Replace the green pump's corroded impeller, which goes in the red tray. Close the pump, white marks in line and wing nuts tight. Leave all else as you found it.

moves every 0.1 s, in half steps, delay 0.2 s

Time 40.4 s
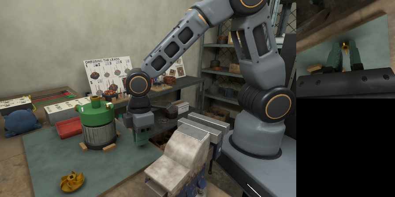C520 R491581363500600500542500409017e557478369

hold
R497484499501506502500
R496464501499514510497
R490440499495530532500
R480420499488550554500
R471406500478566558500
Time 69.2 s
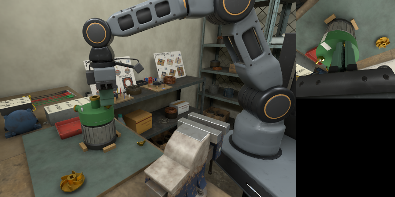C520 R467549367500600500542500409004e549482370

R496502498501384502500
R496502498500384500500
R496502498500386500500
R496502498501384502504
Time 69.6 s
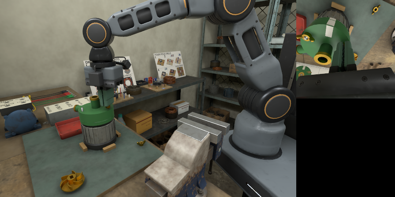C520 R467549366500600500599500486002e549482370

R496502498501382502500
R496500498500384500500
R496500498500384500500
R496498498500384500500
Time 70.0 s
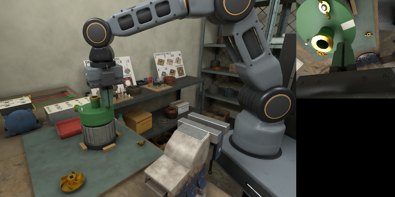C520 R467549366500600501580499560002e549482370

R496498498500412500500
R496500498498458501500
hold
hold
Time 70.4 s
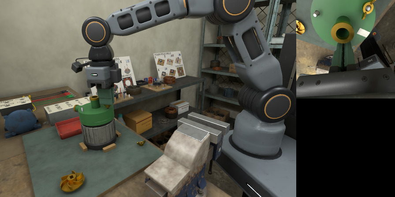C520 R467548366501600501520499598002e549482370

R496486498501502502500
R496474493499508503500
R493482476496522512500
R492500455492540524500
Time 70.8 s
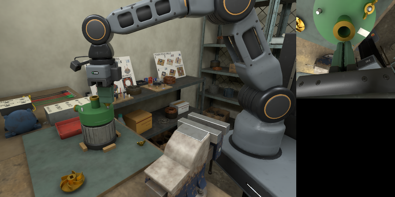C520 R467545366499600500521500598002e550481370

R489520440483560543500
R487532434474574555500
R490542435464584548500
R492552438457588529500
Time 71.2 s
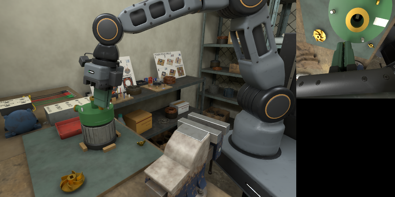C520 R465547356474597495551518584002e557478368

R493564447456594503500
R496574455461594478500
R504578463473588453500
R508578473485582438500
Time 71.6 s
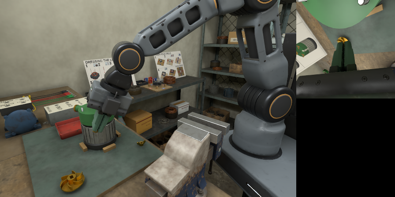C520 R464559344457590494586543526002e561477365

R508572483494570444500
R506568491498556458500
R504552495499534477500
R501534497500512493500
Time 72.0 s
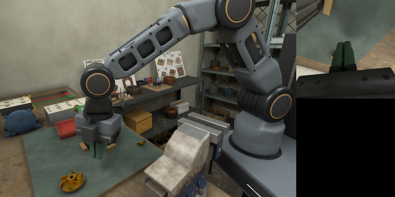C520 R466575339494600500594506467002e544487359

R499516498
hold
R497502499500500500500
hold
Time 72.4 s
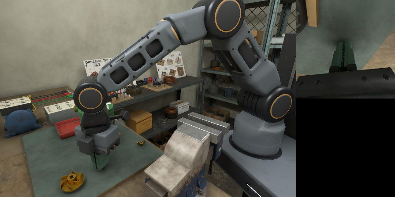C520 R466581339500600500591500458002e538492358

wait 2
R501502497
hold
R501500497
hold
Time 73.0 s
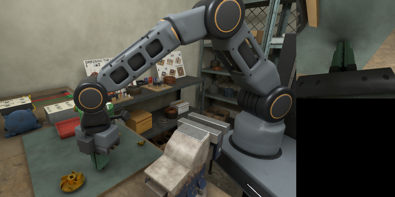C520 R466581339500600500591500458002e538491358

hold
hold
R497504499500500500515
hold
R499502498
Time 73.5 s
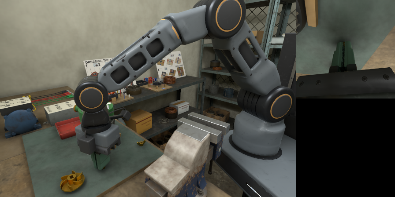C520 R467581339500600500591500458002e538491358

hold
hold
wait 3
R497484499500506500500
R497462499501514504497
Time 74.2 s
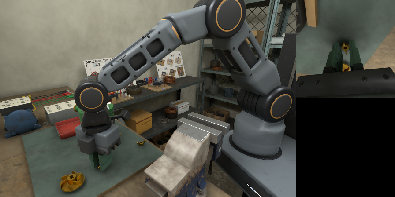C520 R467581339500600500591500458017e538491358

R494438502496530519500
R491420504490550535500
R484408513482568548500
R482406519473576554500
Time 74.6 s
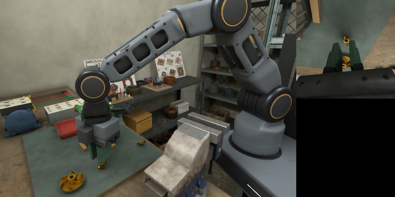C520 R466573339493600500585505447014e543487359

R481408532466582542500
R481414547457584526500
R477428563455588504500
R479442577457588483500
